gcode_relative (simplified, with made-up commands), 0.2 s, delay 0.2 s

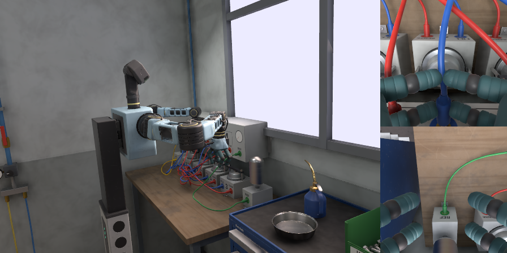R 345 -314 254, -2 0 -100, 0 100 0, 46, tips 19 -31 115, 19 31 115, -19 31 115, -19 -31 115. L 514 227 222, 2 0 -100, -1 100 0, 0, tips 19 7 107, 19 -9 107, -19 -11 106, -19 12 107. Base. Camera -325 -1436 674, 42 89 -17, 90 -44 -7

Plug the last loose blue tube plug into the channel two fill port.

T1 G91 G1 X0.5 Y0.0 Z-0.2 A0.0 B0.0 C0.0 S45.4
T2 G91 G1 X6.0 Y-0.1 Z-0.7 A0.0 B-0.8 C0.0 S0.0
